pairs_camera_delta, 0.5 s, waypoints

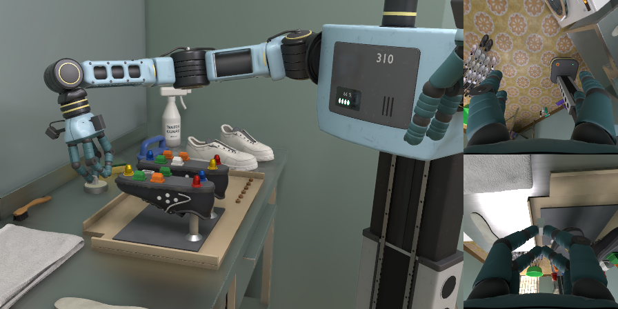R -293 42 1033, 28 94 19, 27 -27 92, 5, tips 19 -10 130, 19 11 131, -19 7 129, -19 -5 129. L 230 -8 412, -3 96 29, -58 -25 78, 112, tips 19 66 131, 19 -66 131, -19 -66 131, -19 66 131. Base. Camera 1413, 3 -96 -28

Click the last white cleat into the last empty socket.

R: position x=+78 y=-40 z=+11 rotation rx=-0.2 ry=-0.1 rz=-0.7 grip=-5 thumb thumb_x=+0 thumb_y=+7 thumb_z=-3 index index_x=+0 index_y=-13 index_z=-5 middle middle_x=+0 middle_y=-7 middle_z=-3 ring ring_x=+0 ring_y=+7 ring_z=-3 | L: position x=+0 y=+0 z=+0 rotation rx=-0.1 ry=+0.0 rz=+0.1 | base forward=+0 left=+0 turn_left=+0.0
